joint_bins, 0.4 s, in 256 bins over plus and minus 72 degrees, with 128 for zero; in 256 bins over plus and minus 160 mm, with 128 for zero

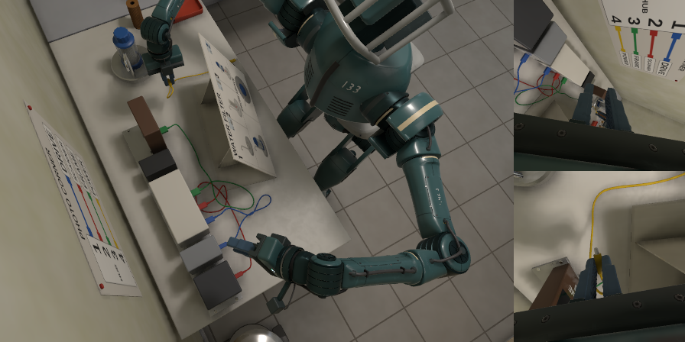R joints 115 74 -122 106 -82 78 -47, 418 -374 133, 2 8 -100, -97 23 -1, 10. L joints 97 59 -79 90 121 -57 -127, 567 206 352, 43 -72 -55, 21 -52 83, 19. Torso joints 347. Base. Camera 643 289 1134, -26 -23 -94, -80 59 7

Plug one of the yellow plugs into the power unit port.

122 109 135 124 130 126 87 0 128 128 128 128 128 128 128 43 128 128 128 128
